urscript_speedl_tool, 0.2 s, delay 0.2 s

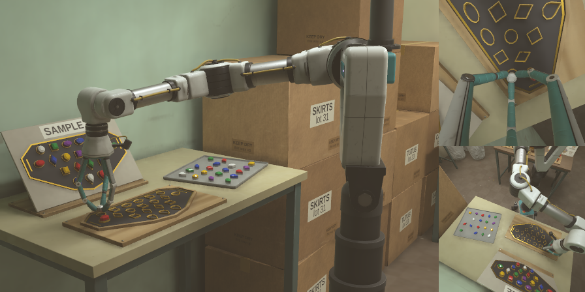R -327 529 1495, 0 100 0, -15 -1 -99, 17, tips 0 -15 199, 13 7 199, -14 6 199. Base. Camera 569, 0 23 97, 100 0 0

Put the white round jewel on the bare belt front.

speedl(in_tool([0.005, -0.001, 0.016, 0.03, 0.00, -0.09]), a=5)
rq_move(252)
set_thumb([0.000, 0.000, 0.000])
set_index([0.000, 0.000, 0.000])
set_middle([0.000, 0.000, 0.000])
set_base([0.000, 0.000, 0.00])
